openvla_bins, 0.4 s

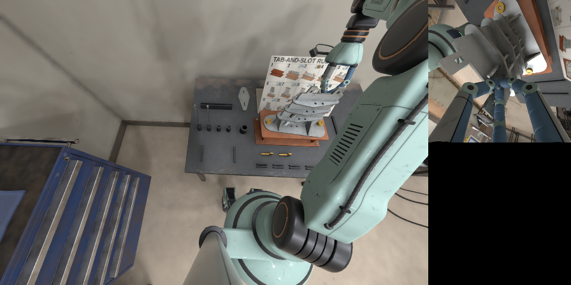R 420 -195 535, -3 78 62, 89 -27 38, 4, tips 0 -9 147, 8 5 146, -11 6 147. Base. Camera 1500, 0 -37 -93

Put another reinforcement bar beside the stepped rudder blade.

128 128 128 128 128 128 29 128 120 129 136 131 130 119 134 131 128 128 128
